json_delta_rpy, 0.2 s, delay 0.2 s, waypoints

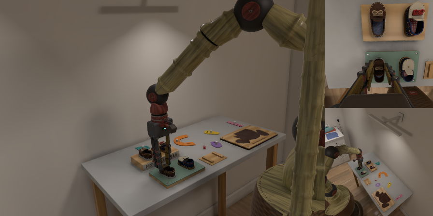R 482 243 60, -1 -1 -100, 3 -100 1, 34. Base. Camera -266 742 559, 79 -54 -29, -58 -81 -7

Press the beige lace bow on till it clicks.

{"arm": {"position": {"x": 0.1, "y": 0.5, "z": 7.2}, "rotation": {"roll": 0.1, "pitch": -0.2, "yaw": -0.8}}, "base": {"forward": 0.0, "left": 1.0, "turn_left": 0.0}}
